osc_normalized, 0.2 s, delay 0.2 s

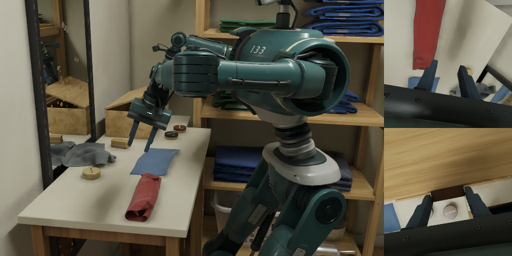R 266 -645 202, 33 -15 -93, -37 -93 2, 60. L 429 -10 161, 32 -12 -94, 91 -23 34, 38. Base. Camera 527 1046 542, -22 -93 -30, -97 22 2

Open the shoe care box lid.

[0.011, 0.002, 0.023, -0.001, -0.004, 0.001, -0.04, 0.000, 0.000, 0.000, 0.000, 0.000, 0.000, 0.30, 0.000, 0.000, 0.000]
